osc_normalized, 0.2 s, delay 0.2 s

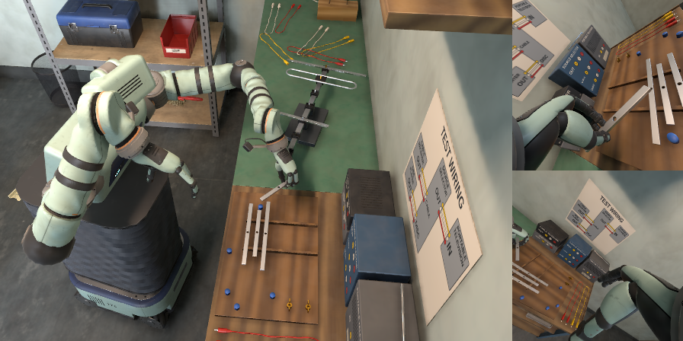R 483 -265 454, 0 0 -100, 100 0 0, 81, tips 13 -10 103, 18 89 104, 3 90 105. L 645 77 120, 2 -1 -100, -86 52 -2, 7, tips 13 -30 105, 19 -48 105, 4 -49 106. Base. Camera 814 -737 1134, -20 62 -76, 95 30 -1

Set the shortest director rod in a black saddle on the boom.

[0.000, 0.000, 0.000, 0.000, 0.000, 0.000, -1.00, 0.000, 0.000, 0.000, 0.000, 0.000, 0.000, 0.000, 0.000, 0.000, -0.004, 0.115, 0.004, -0.001, -0.003, -0.210, 1.00, 0.000, 0.000, 0.000, 0.000, 0.000, 0.000, 0.000, 0.000, 0.000, 0.000, 0.000, 0.000]
